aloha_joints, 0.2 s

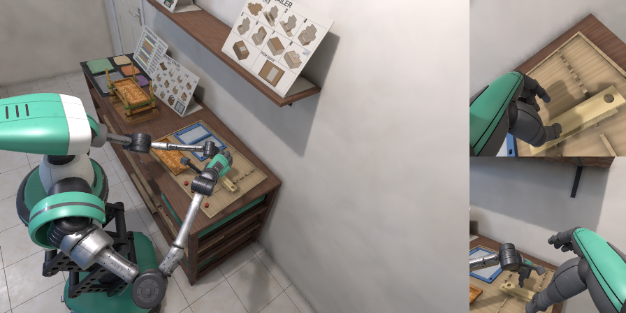R joints 64 51 -45 110 -100 47 -150, 531 -55 393, 11 64 -77, 84 36 41, 96, tips 15 -12 123, 21 106 124, 4 106 125, -13 107 122, -28 104 102. L joints 56 9 -41 59 9 -74 51, 672 124 107, 0 -1 -100, -94 -35 1, 24, tips 15 -20 124, 15 -74 125, 6 -43 75, -10 -40 66, -21 -39 59. Torso joints 299. Base. Camera 256 -715 1191, 34 60 -72, 92 -37 12
[0.976, 0.157, -0.713, 1.038, 0.156, -1.295, 0.892, 0.25, 0.015, -0.020, 0.124, 0.015, -0.074, 0.125, 0.006, -0.043, 0.075, -0.010, -0.040, 0.066, -0.021, -0.039, 0.059, 1.109, 0.888, -0.778, 1.928, -1.743, 0.814, -2.613, 1.00, 0.015, -0.012, 0.123, 0.021, 0.106, 0.124, 0.004, 0.106, 0.125, -0.013, 0.107, 0.122, -0.028, 0.104, 0.102, 0.299, 0.000, 0.000, 0.000]

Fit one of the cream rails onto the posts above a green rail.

[0.975, 0.158, -0.713, 1.041, 0.156, -1.294, 0.892, 0.25, 0.015, -0.020, 0.124, 0.015, -0.074, 0.125, 0.006, -0.043, 0.074, -0.010, -0.041, 0.065, -0.021, -0.039, 0.059, 1.108, 0.888, -0.778, 1.927, -1.741, 0.814, -2.614, 1.00, 0.015, -0.012, 0.123, 0.021, 0.106, 0.124, 0.004, 0.106, 0.125, -0.013, 0.107, 0.122, -0.028, 0.104, 0.102, 0.299, 0.000, 0.000, 0.000]
